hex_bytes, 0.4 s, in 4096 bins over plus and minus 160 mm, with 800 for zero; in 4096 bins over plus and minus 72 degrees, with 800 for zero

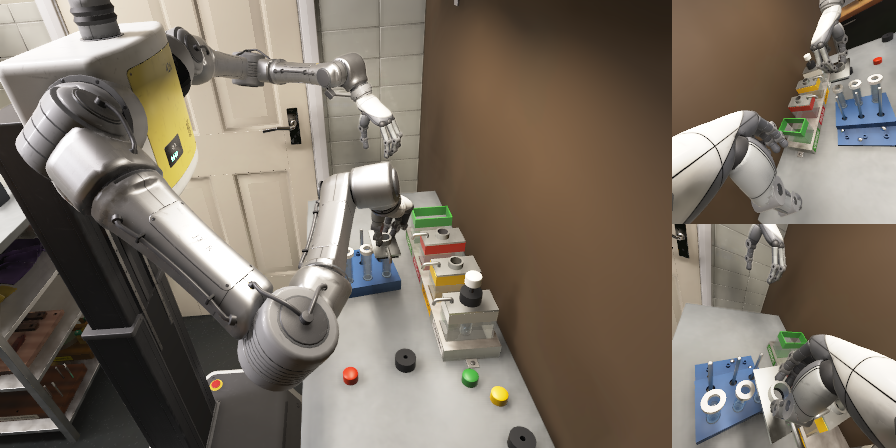R 72 576 775, -14 98 10, 61 1 79, 26, tips 15 29 134, 26 70 136, 7 71 135, -11 47 60. L 81 516 1117, 0 100 0, -73 0 69, 70, tips 12 -8 134, 25 -94 136, 7 -94 136, -12 -94 132. Base. Camera 1615, -4 57 82, 100 7 0

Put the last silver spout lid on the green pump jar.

82FA687837B380D9CEE5C800800800800800800800800800800800800800800800800800800540800800800800800800800800800800800800800800800
